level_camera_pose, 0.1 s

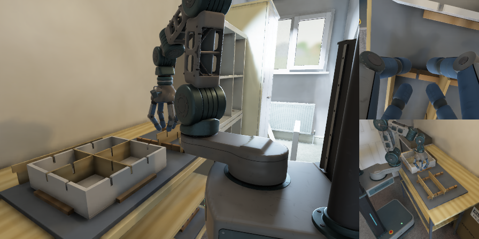R -57 204 773, -1 100 0, -44 0 90, 37, tips 0 -28 157, 28 0 158, 0 28 158, -27 0 158. Base. Camera 1189, 0 23 97, 100 1 0
R486551443499600500456500590037t500500500i500500500m500500500r500500500 B500500500

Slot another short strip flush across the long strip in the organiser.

R497551452500600500466500594037
